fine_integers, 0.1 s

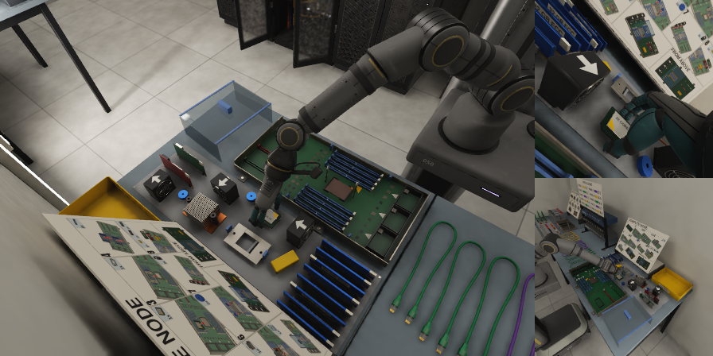R 560 -286 15, 3 0 -100, 100 0 3, 51, tips 13 8 105, 18 71 105, 4 71 105. Base. Camera 821 -34 684, -42 -40 -81, -63 77 -5
56011,-28613,1518,22095,22012,373,5055,1290,763,10469,1770,7081,10547,352,7075,10542,0,0,0

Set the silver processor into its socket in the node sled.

56014,-28620,1530,22094,22009,372,4199,1292,1323,10470,1770,6628,10548,352,6684,10544,0,1,-2
